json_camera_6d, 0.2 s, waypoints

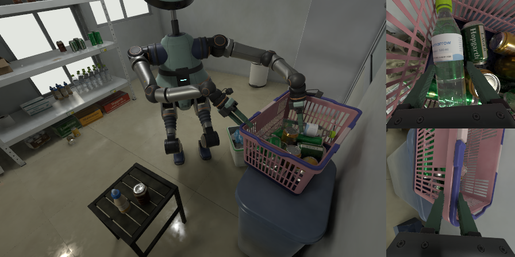R 230 -11 767, 74 67 10, 38 -30 -87, 24. L 530 -11 885, 30 89 34, -47 45 -76, 68. Camera 1297, -9 -77 -63
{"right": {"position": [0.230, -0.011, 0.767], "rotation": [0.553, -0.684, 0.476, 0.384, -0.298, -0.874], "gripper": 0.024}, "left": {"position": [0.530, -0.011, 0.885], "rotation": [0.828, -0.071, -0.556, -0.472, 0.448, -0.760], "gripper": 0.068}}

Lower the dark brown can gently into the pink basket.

{"right": {"position": [0.230, -0.010, 0.766], "rotation": [0.554, -0.676, 0.486, 0.372, -0.321, -0.871], "gripper": 0.000}, "left": {"position": [0.521, -0.037, 0.875], "rotation": [0.820, -0.066, -0.568, -0.484, 0.449, -0.751], "gripper": 0.068}}
